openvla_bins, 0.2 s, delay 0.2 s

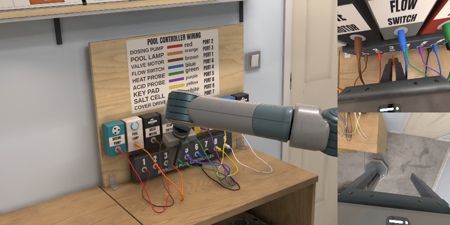R 776 -321 1711, 5 96 28, 85 -19 49, 128. L 14 209 1804, -18 76 62, 84 -20 50, 10. Base. Camera 783, -5 -96 -29

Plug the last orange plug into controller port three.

128 128 128 128 128 128 255 128 128 128 128 128 128 0 128 128 128
